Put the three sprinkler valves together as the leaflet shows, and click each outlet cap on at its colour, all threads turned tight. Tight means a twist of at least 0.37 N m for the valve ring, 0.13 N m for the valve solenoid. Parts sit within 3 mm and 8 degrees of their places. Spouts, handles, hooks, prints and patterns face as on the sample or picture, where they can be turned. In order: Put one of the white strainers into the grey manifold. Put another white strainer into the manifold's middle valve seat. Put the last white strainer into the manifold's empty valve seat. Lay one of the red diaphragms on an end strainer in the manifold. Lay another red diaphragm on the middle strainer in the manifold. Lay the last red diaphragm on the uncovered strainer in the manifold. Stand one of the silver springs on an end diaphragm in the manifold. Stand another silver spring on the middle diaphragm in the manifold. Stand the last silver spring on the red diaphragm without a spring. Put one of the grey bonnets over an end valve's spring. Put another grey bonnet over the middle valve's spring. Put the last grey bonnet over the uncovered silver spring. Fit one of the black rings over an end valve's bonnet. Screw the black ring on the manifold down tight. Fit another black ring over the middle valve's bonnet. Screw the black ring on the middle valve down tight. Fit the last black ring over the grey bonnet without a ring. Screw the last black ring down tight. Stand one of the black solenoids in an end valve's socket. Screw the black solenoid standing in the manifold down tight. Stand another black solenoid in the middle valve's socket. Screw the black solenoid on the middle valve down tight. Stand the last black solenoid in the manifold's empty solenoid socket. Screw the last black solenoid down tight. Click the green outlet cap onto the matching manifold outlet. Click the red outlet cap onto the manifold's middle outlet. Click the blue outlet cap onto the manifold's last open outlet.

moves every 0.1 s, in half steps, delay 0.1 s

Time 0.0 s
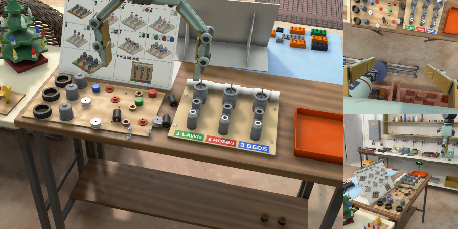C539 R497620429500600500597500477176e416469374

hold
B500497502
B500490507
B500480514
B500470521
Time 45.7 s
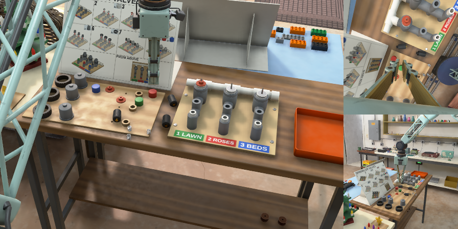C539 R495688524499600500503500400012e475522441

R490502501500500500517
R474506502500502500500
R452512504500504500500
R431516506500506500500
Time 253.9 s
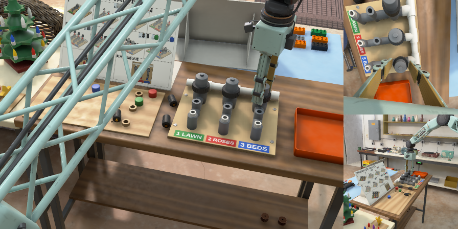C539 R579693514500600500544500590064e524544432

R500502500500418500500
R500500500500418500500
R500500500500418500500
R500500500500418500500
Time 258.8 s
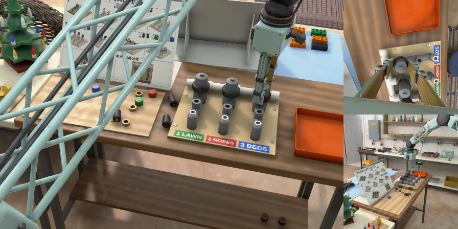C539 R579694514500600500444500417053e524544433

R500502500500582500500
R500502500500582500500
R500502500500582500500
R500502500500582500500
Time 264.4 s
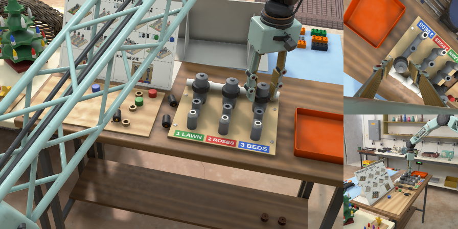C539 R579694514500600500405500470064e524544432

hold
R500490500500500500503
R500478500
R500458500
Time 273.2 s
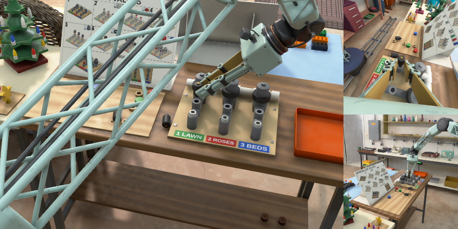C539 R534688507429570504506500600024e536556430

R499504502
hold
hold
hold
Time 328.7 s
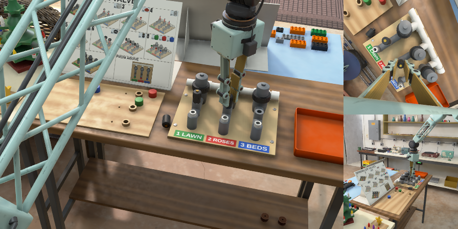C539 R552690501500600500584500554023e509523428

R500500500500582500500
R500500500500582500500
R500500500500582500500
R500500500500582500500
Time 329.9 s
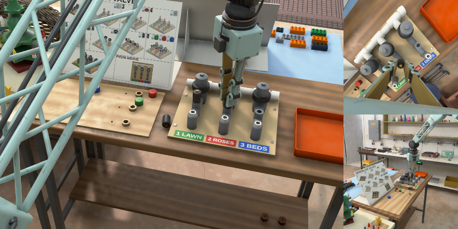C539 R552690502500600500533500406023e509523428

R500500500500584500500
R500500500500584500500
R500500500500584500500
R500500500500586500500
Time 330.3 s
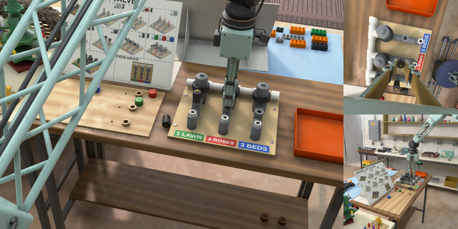C539 R552690502500600500473500404023e509524428

R500500500500586500500
R500500500500586500500
R500500500500586500500
R500500500500586500500
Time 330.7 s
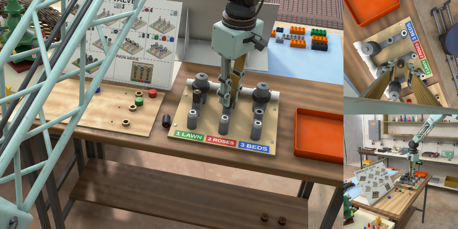C539 R552690502500600499421500438023e509524428

R500500500500586500500
R500500500500586500500
R500500500501584498500
R500500500500572500500
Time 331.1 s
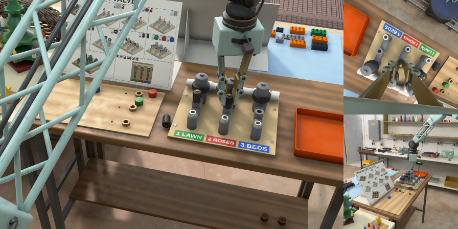C539 R552690502500600500400500496023e509524428

R500500500500558500500
R500500500500536500500
hold
hold
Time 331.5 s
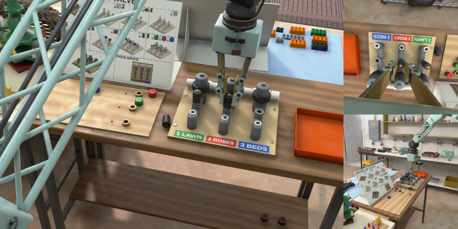C539 R552690502500600500405500531023e509524428

R500500500500500500511
hold
hold
hold
R500500500500498500500
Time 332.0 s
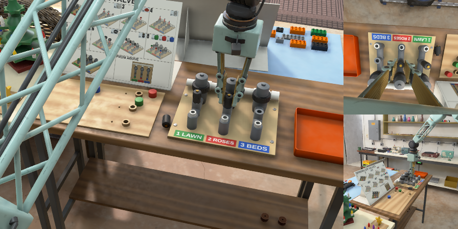C539 R552690502500600500405500531034e509524428

R500500500500476500500
R500500500500450500500
R500500500500430500500
R500500500500422500500
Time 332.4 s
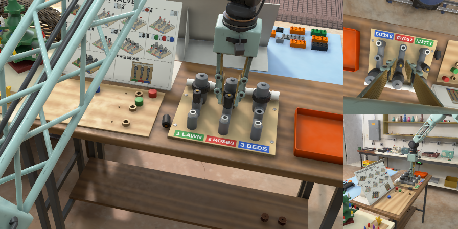C539 R552690502500600500401500515035e509524428

R500500500500418500500
R500500500500418500500
R500500500500418500500
R500500500500418500500
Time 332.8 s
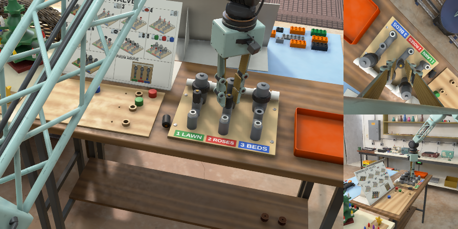C539 R552690502500600499410500457035e509524428

R500500500500418500500
R500500500500418500500
R500498500500418500500
R500498500500416500500
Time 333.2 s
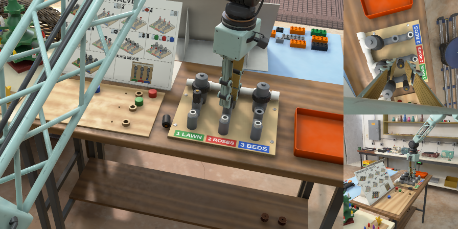C539 R552690502500600500449500414035e509524428

R500500500500418500500
R500502500500418500500
R500500500500418500500
R500500500500418500500
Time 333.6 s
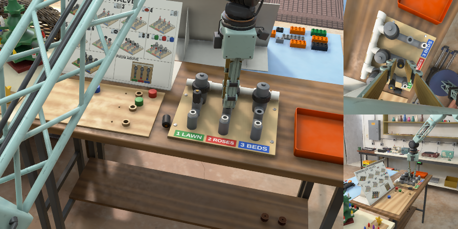C539 R552690502501600500508500400035e509524428

R500500500500418500500
R500500500500418500500
R500500500500418500500
R500500500500418500500
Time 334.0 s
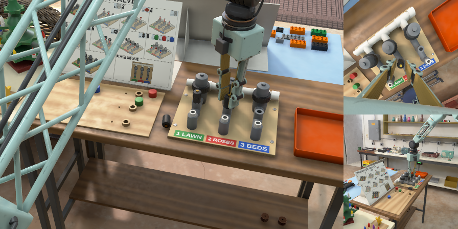C539 R552690501500600500563500422035e509523428

R500500500500418500500
R500500500500418500500
R500500500500418500500
R500500500500418500500
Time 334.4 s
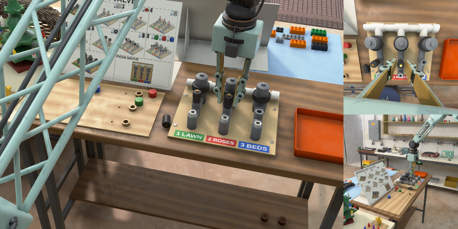C539 R552690501500600501596500472035e509523428

R500500500500418500500
R500500500500418500500
R500502500498418499500
R500500500500418500500
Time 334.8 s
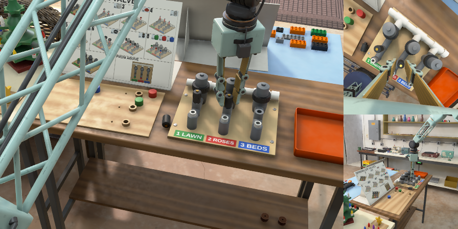C539 R552690502500600500595500531035e509524428

R500498500500418500500
R503500499500418500500
R500500500500418500500
R500500500500418500500
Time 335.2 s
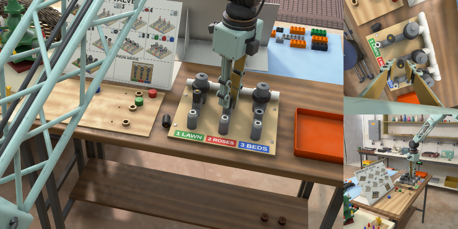C539 R552690501500600500561500579035e509524428

R500500500500418500500
R500500500500418500500
R500500500500418500500
R500498500500418500500
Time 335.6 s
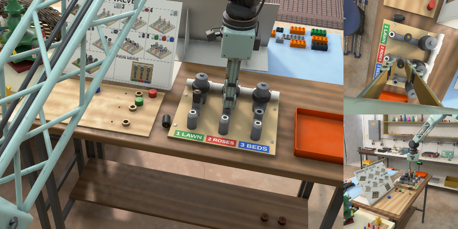C539 R552690501500600500505500600035e509524428

R500500500500418500500
R500502500500418500500
R500500500500428500500
R500498500500444500500
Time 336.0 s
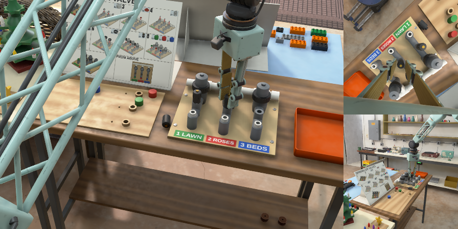C539 R552690501500600500447500585035e509524428

R500500500500466500500
hold
hold
hold
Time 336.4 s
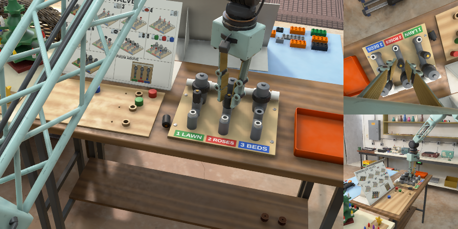C539 R552690501500600500426500567035e509524428

R500500500500500500484
hold
hold
hold
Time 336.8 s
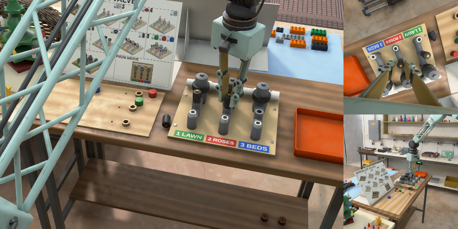C539 R552690501500600500426500567024e509524428

hold
hold
R500500500500510500494
R500500500500536500500
R500500500500562500500
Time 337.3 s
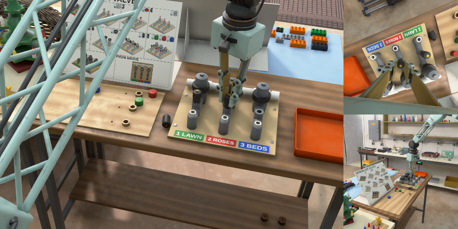C539 R552690501500600500428500569023e509524428

R500500500500576500500
R500500500500580500500
R500500500500582500500
R500500500500582500500
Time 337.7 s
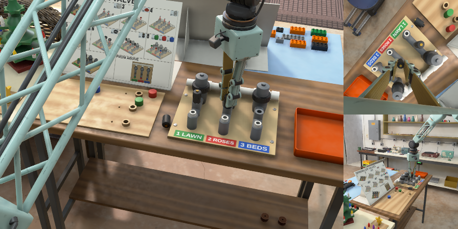C539 R552690502500600500470500596023e509524428

R500500500500582500500
R500500500500582500500
R500500500500582500500
R500500500500582500500
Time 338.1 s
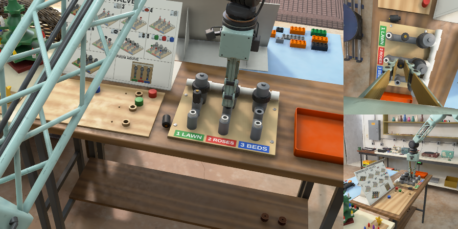C539 R552690502500600500530500596023e509524428

R500500500500582500500
R500500500500582500500
R500500500500582500500
R500500500500582500500
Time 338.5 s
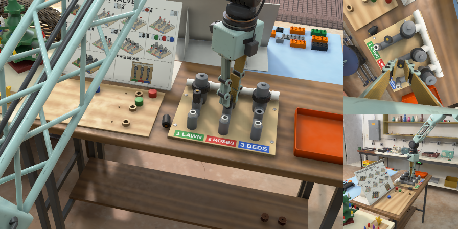C539 R552690502500600500579500562023e509524428

R500500500500582500500
R500500500500584500500
R500500500500584500500
R500500500500582500500
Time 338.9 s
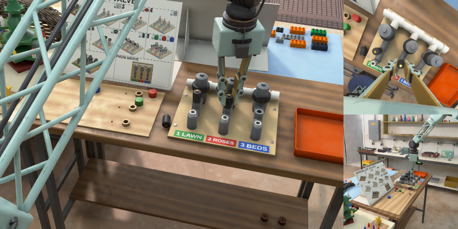C539 R552690502500600500600500506023e509524428

R500500500500582500500
R500500500500582500500
R500500500500582500500
R500500500500582500500
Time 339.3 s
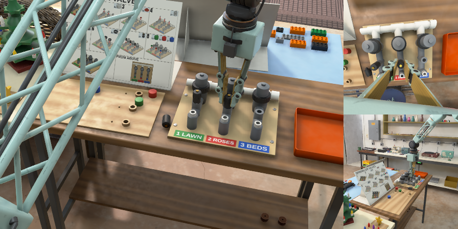C539 R552690502500600500585500448023e509524428

R500500500500582500500
R500500500500582500500
R500500500500582500500
R500500500500582500500
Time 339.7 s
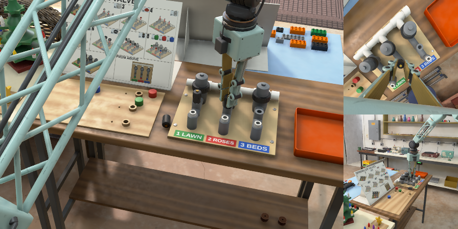C539 R552691501500600500541500409023e509524428

R500500500500582500500
R500500500500584500500
R500500500500584500500
R500500500500582500500
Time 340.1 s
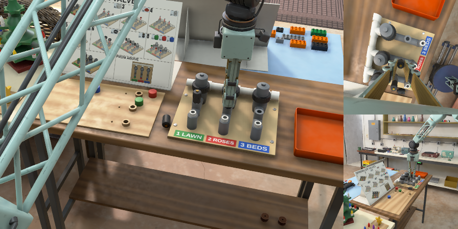C539 R552691501500600500482500402023e509524428

R500500500500582500500
R500500500500582500500
R500500500500582500500
R500500500500582500500
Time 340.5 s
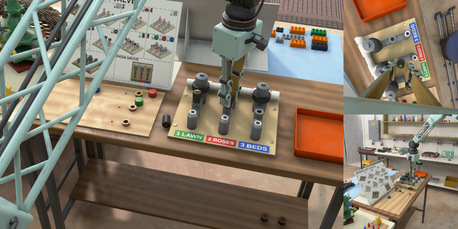C539 R552691501500600500429500429023e509524428

R500500500500582500500
R500500500500582500500
R500500500500582500500
R500500500500578500500
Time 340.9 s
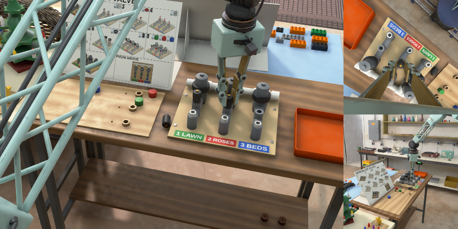C539 R552691501500600500402500481023e509524428

R500500500500566500500
R500500500500546500500
R500498500500524500500
hold
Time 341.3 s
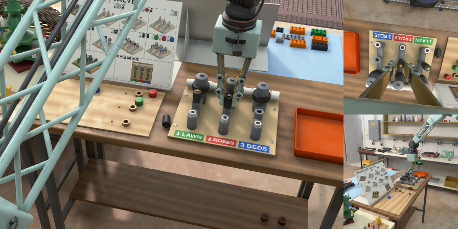C539 R552691502500600500404500529023e509524428

hold
hold
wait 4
R500496500500500500511
hold
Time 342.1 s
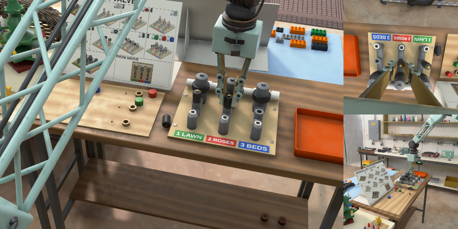C539 R552691501500600500405500532023e509524428

hold
hold
R500502500500488500500
R500502500500462500500
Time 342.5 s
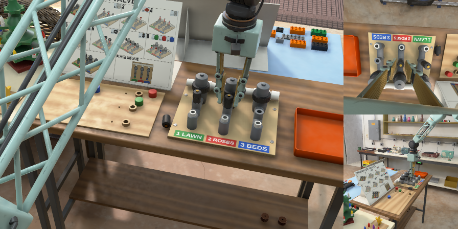C539 R552690502500600500405500532035e509524428

R500500500500440500500
R500500500500426500500
R500500500500418500500
R500500500500416500500
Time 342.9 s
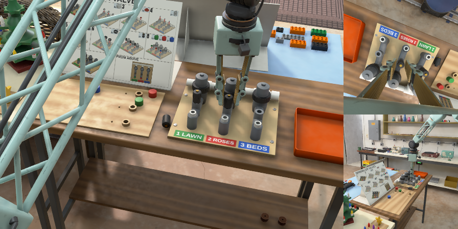C539 R552690502500600500400500494034e509524428

R500500500500418500500
R500500500500418500500
R500500500500418500500
R500500500499418502500
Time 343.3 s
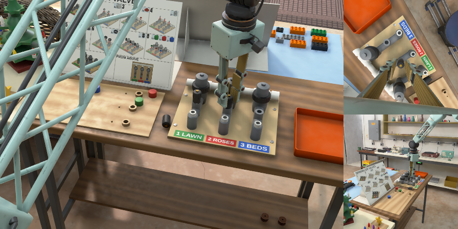C539 R552690502500600500421500438034e509524428

R500500500500418500500
R500502500500418500500
R498500499500418500500
R500498500500418500500
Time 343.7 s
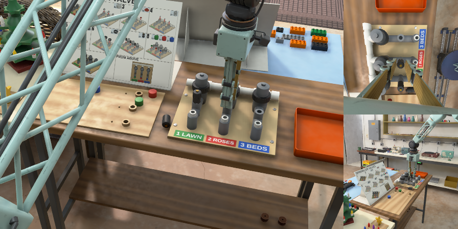C539 R552691501500600500470500404034e509524428

R500500500500418500500
R500500500500418500500
R500500500500418500500
R500500500500416500500
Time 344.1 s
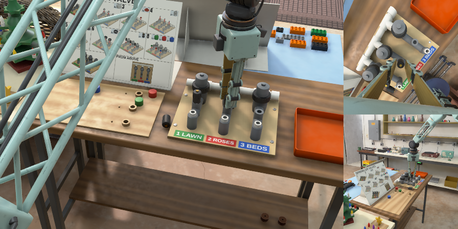C539 R552690501500600500530500404034e509524428

R500500500500418500500
R500500500500418500500
R500500500500418500500
R500500500500418500500
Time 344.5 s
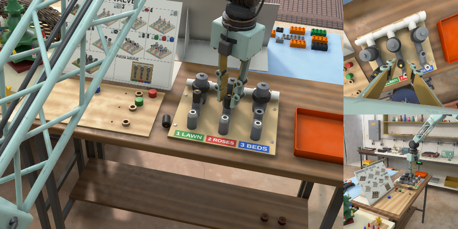C539 R552690501500600500579500438034e509524428

R502500501500418500500
R500500500500416500500
R500500500500418500500
R500500500500418500500
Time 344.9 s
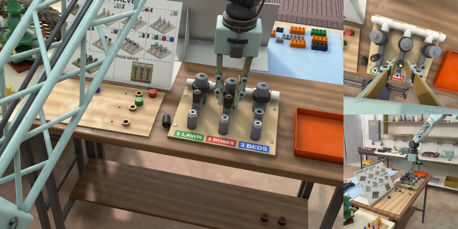C539 R552690502500600500600500495035e509524428

R500500500500418500500
R500500500500418500500
R500500500500418500500
R500500500500418500500
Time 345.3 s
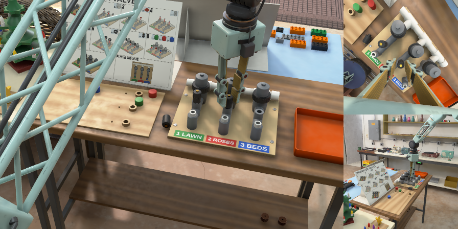C539 R552690501500600500585500552034e509524428

R500500500500418500500
R500500500500418500500
R500500500500418500500
R500500500500418500500
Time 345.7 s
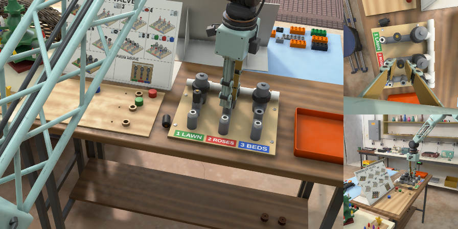C539 R552690502500600500541500591034e509524428

R500500500500418500500
R500500500500418500500
R500500500500418500500
R500500500500418500500
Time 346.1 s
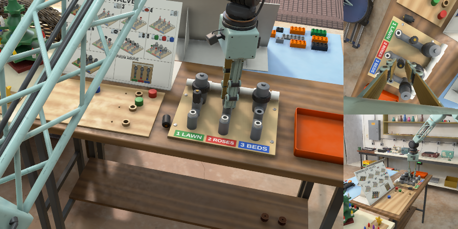C539 R552690502500600500482500598034e509524428

R500500500500422500500
R500500500502434501500
R500500500502454501500
R500500500500478500500
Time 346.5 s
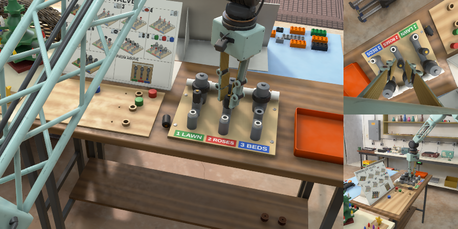C539 R552690502500600500433500574035e509524428

hold
hold
hold
R500500500500500500500
R500500500500500500484
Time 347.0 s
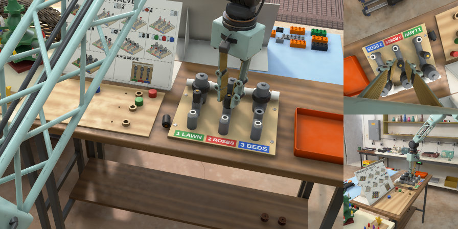C539 R552690502500600500426500567035e509524428

hold
hold
hold
hold
hold
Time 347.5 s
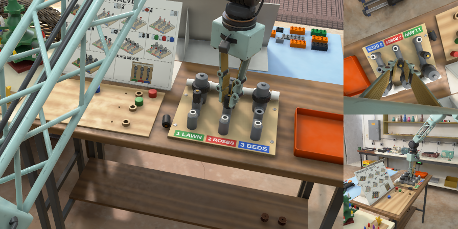C539 R552690502500600500426500567023e509524428

R500500500500502500500
R500500500500524500500
R500500500502552501500
R500500500502572501500
R500500500500580500500
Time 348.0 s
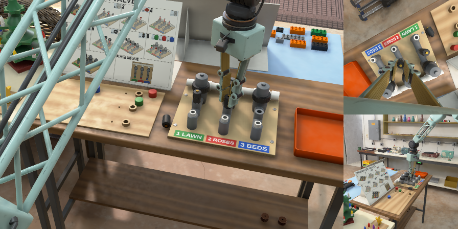C539 R552690502500600500439500579023e509524428

R500500500500582500500
R500500500500584500500
R500500500500584500500
R500500500500584500500
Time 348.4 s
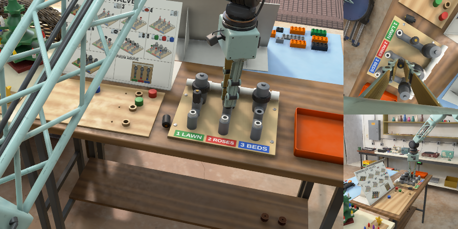C539 R552690502500600500494500600023e509524428

R500500500500584500500
R500500500500582500500
R500500500500582500500
R500500500500584500500
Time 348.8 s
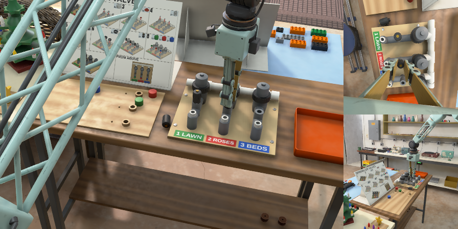C539 R552690501500600500552500585023e509524428

R500500500500584500500
R500500500500584500500
R500500500500584500500
R500500500500584500500
